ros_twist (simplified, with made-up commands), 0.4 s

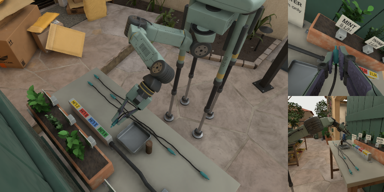R 849 -18 1033, 75 -27 -60, 6 -88 47, 11. Base. Camera 1126 325 1709, -49 -38 -78, -61 79 0

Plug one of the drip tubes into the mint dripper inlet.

twist: {linear: {x: 0.111, y: -0.053, z: -0.072}, angular: {x: -0.05, y: -0.01, z: -0.42}}
gripper: {position: 0.000}
cmd_vel: {linear: {x: 0.000, y: 0.000}, angular: {z: 0.000}}
